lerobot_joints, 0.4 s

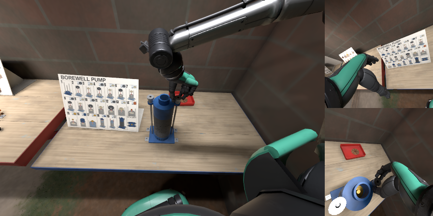R joints 143 39 -128 124 95 -98 143, 410 -209 1033, -1 0 -100, 28 -96 0, 27, tips 16 25 124, 24 68 126, 5 67 125, -10 42 56, -22 42 51. L joints 91 62 -38 120 79 -110 47, 426 248 1210, 0 0 -100, -100 0 0, 96, tips 15 12 123, 21 -106 124, 4 -106 125, -13 -107 122, -28 -104 102. Torso joints 254. Base. Head -20 40. Camera 129 -29 1308, 64 -26 -72, -34 -94 4
{"right_j1.pos": 143.0, "right_j2.pos": 39.5, "right_j3.pos": -128.2, "right_j4.pos": 123.7, "right_j5.pos": 95.0, "right_j6.pos": -98.2, "right_j7.pos": 143.1, "right_grip.pos": 28, "right_thumb_x.pos": 15.8, "right_thumb_y.pos": 25.1, "right_thumb_z.pos": 124.5, "right_index_x.pos": 24.0, "right_index_y.pos": 67.6, "right_index_z.pos": 126.0, "right_middle_x.pos": 5.1, "right_middle_y.pos": 67.1, "right_middle_z.pos": 125.4, "right_ring_x.pos": -10.5, "right_ring_y.pos": 42.3, "right_ring_z.pos": 56.2, "right_little_x.pos": -22.2, "right_little_y.pos": 41.9, "right_little_z.pos": 51.1, "left_j1.pos": 90.9, "left_j2.pos": 61.8, "left_j3.pos": -38.4, "left_j4.pos": 119.7, "left_j5.pos": 79.0, "left_j6.pos": -109.6, "left_j7.pos": 47.1, "left_grip.pos": 100, "left_thumb_x.pos": 15.1, "left_thumb_y.pos": 12.0, "left_thumb_z.pos": 123.1, "left_index_x.pos": 21.1, "left_index_y.pos": -105.7, "left_index_z.pos": 124.2, "left_middle_x.pos": 4.0, "left_middle_y.pos": -106.2, "left_middle_z.pos": 125.3, "left_ring_x.pos": -12.5, "left_ring_y.pos": -106.9, "left_ring_z.pos": 121.5, "left_little_x.pos": -28.1, "left_little_y.pos": -104.4, "left_little_z.pos": 102.2, "t1.pos": 254.2, "forward.pos": 0.0, "left.pos": 0.0, "turn_left.pos": 0.0, "pan.pos": -20.0, "tilt.pos": 40.1}

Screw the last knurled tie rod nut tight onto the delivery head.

{"right_j1.pos": 141.7, "right_j2.pos": 65.2, "right_j3.pos": -124.2, "right_j4.pos": 139.5, "right_j5.pos": 70.4, "right_j6.pos": -82.2, "right_j7.pos": 93.4, "right_grip.pos": 32, "right_thumb_x.pos": 14.8, "right_thumb_y.pos": 24.1, "right_thumb_z.pos": 124.5, "right_index_x.pos": 24.0, "right_index_y.pos": 69.6, "right_index_z.pos": 125.0, "right_middle_x.pos": 6.1, "right_middle_y.pos": 69.8, "right_middle_z.pos": 125.4, "right_ring_x.pos": -10.4, "right_ring_y.pos": 40.3, "right_ring_z.pos": 62.2, "right_little_x.pos": -21.0, "right_little_y.pos": 39.9, "right_little_z.pos": 57.6, "left_j1.pos": 90.8, "left_j2.pos": 61.9, "left_j3.pos": -38.4, "left_j4.pos": 119.8, "left_j5.pos": 79.0, "left_j6.pos": -109.6, "left_j7.pos": 47.1, "left_grip.pos": 100, "left_thumb_x.pos": 15.1, "left_thumb_y.pos": 12.0, "left_thumb_z.pos": 123.1, "left_index_x.pos": 21.1, "left_index_y.pos": -105.7, "left_index_z.pos": 124.2, "left_middle_x.pos": 4.0, "left_middle_y.pos": -106.2, "left_middle_z.pos": 125.3, "left_ring_x.pos": -12.5, "left_ring_y.pos": -106.9, "left_ring_z.pos": 121.5, "left_little_x.pos": -28.1, "left_little_y.pos": -104.4, "left_little_z.pos": 102.2, "t1.pos": 254.5, "forward.pos": 0.0, "left.pos": 0.0, "turn_left.pos": 0.0, "pan.pos": -20.0, "tilt.pos": 40.1}
